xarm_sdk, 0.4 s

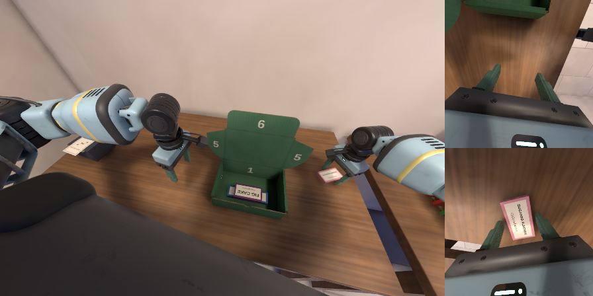R 632 -282 24, 0 2 -100, 82 57 1, 66. L 385 247 142, 0 1 -100, -100 0 0, 73. Base. Head 20 48. Camera 173 27 543, 63 23 -74, 34 -94 0
right.set_servo_cartesian([631.9, -281.9, 23.5, 179.5, -0.9, 124.5])
right.set_gripper_position(513)
left.set_servo_cartesian([385.0, 247.3, 141.9, 179.7, 0.3, -90.3])
left.set_gripper_position(561)
base.move(0.0, 0.0, 0.0)
head.move(20.0, 47.9)

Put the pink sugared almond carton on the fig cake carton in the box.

right.set_servo_cartesian([631.9, -281.6, 18.1, 179.4, -0.9, 124.5])
left.set_servo_cartesian([384.9, 247.2, 141.9, 179.7, 0.3, -90.3])
